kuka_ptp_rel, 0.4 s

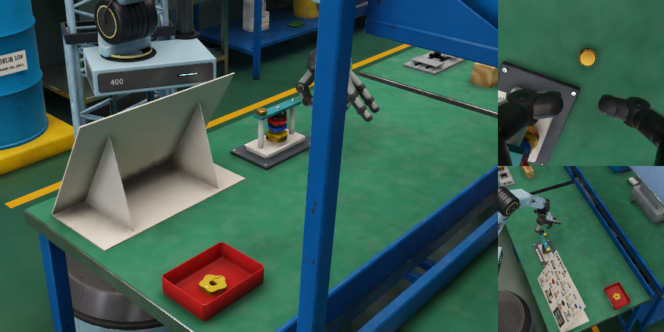R joints -26 31 30 113 -23 41 25, 441 459 941, 1 0 -100, 70 72 1, 34, tips 0 -30 158, 30 125 156, 0 27 160, -30 123 158. Torso joints 484. Base. Camera 1905 -309 1640, -83 31 -47, 34 94 2

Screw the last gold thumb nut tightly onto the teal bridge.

PTP_REL {A1 -1.89, A2 4.37, A3 -0.20, A4 -1.24, A5 -3.27, A6 -1.91, A7 -3.38}
GRIP(33.6)
